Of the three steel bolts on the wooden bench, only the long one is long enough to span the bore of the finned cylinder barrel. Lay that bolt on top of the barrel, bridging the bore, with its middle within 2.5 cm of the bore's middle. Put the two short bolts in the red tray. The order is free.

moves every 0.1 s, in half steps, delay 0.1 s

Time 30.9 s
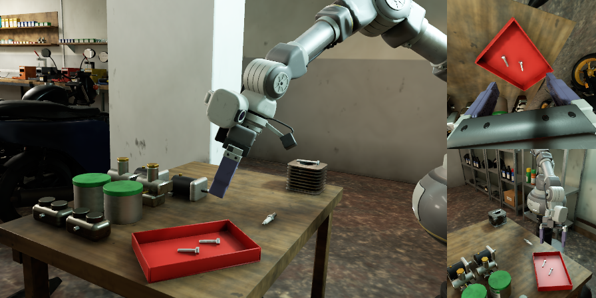C511 R499557424464593489492485401094e584462469

hold
hold
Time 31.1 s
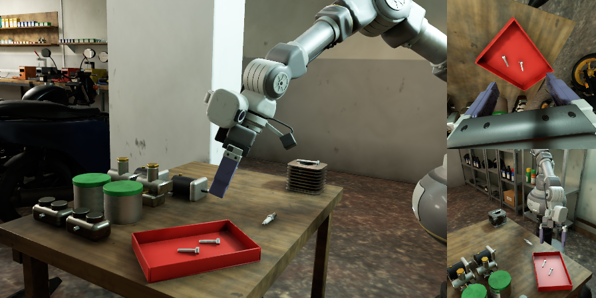C511 R499557425464593489492485401094e584462469

hold
hold
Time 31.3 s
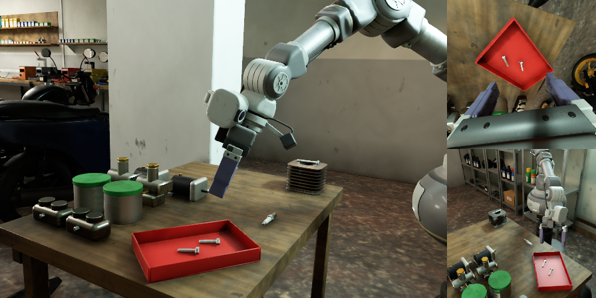C511 R499557425464593489492485401094e584462469

hold
hold
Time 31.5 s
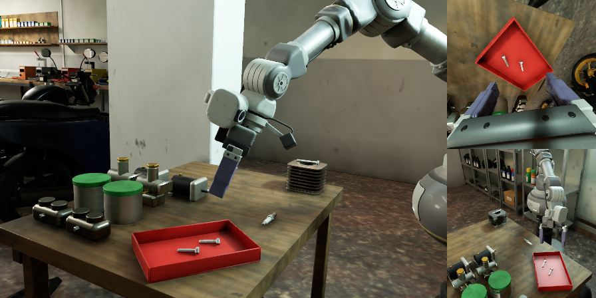C511 R499557425464593489492485401094e584462469

done
